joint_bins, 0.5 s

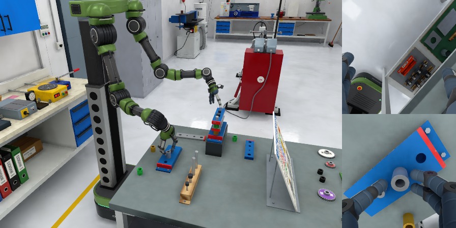R joints 31 13 82 41 -89 94, 530 -400 934, 4 -1 -100, -56 -83 -2, 34, tips 0 -26 145, 12 25 147, -12 25 147. L joints 7 22 74 42 -65 108, 692 224 980, 24 -3 -97, 58 -80 17, 126, tips 0 75 145, 12 -74 147, -12 -74 147. Torso joints 783. Base. Camera 943 -1575 1760, -29 85 -43, 95 31 -1

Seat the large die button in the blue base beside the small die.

137 132 128 126 115 127 69 128 128 128 128 128 128 128 128 128 128 128 128 128 128 128 255 128 128 128 128 128 128 128 128 128 128 128 128 128
